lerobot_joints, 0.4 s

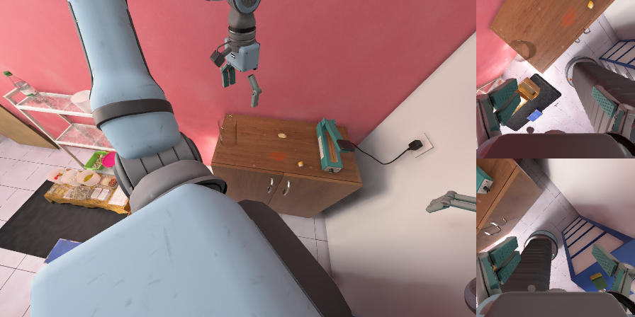R joints 70 0 45 0 -115 0, 552 -212 326, 0 0 -100, 0 -100 0, 120. L joints -9 129 106 126 -71 13, 327 408 443, 0 0 -100, 0 -100 0, 120. Torso joints 489. Camera 61 57 756, 32 44 -84, 81 -59 0
{"right_j1.pos": 69.6, "right_j2.pos": 0.0, "right_j3.pos": 45.5, "right_j4.pos": 0.0, "right_j5.pos": -115.1, "right_j6.pos": 0.0, "right_grip.pos": 100, "left_j1.pos": -8.8, "left_j2.pos": 129.0, "left_j3.pos": 106.3, "left_j4.pos": 125.9, "left_j5.pos": -71.2, "left_j6.pos": 13.3, "left_grip.pos": 100, "t1.pos": 488.6}

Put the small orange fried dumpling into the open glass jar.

{"right_j1.pos": 69.6, "right_j2.pos": -0.1, "right_j3.pos": 45.4, "right_j4.pos": -0.1, "right_j5.pos": -115.0, "right_j6.pos": 0.0, "right_grip.pos": 100, "left_j1.pos": -3.1, "left_j2.pos": 116.8, "left_j3.pos": 112.2, "left_j4.pos": 114.4, "left_j5.pos": -66.6, "left_j6.pos": 22.4, "left_grip.pos": 48, "t1.pos": 488.6}
